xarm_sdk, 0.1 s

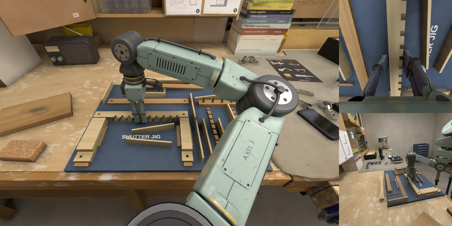R 635 109 45, 0 0 -100, -100 0 0, 40. Base. Head 0 44. Camera 238 0 431, 72 0 -69, 0 -100 0
arm.set_servo_cartesian([635.4, 108.9, 44.5, -179.9, 0.1, -89.8])
arm.set_gripper_position(281)
base.move(0.0, 0.0, 0.0)
head.move(0.1, 44.0)

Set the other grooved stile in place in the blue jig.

arm.set_servo_cartesian([635.4, 108.8, 48.7, -179.9, 0.1, -89.8])
arm.set_gripper_position(329)
head.move(0.1, 43.9)
